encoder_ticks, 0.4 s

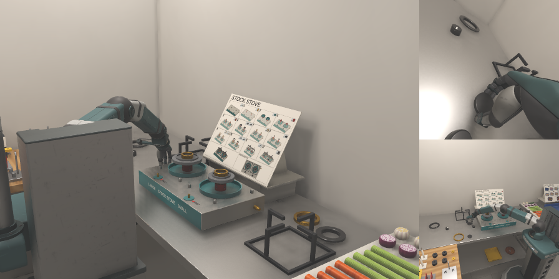R joints 50 74 47 22 0, 573 -579 17, 0 0 -100, 65 -76 0, 46, tips 16 15 124, 24 76 126, 6 75 126. Torso joints 684. Base. Camera -1035 274 695, 79 -54 -29, -56 -83 1
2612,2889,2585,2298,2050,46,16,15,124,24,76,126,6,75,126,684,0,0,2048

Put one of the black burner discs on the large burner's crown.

2613,2807,2629,2335,2049,31,15,25,124,23,70,125,6,69,124,684,0,0,2048
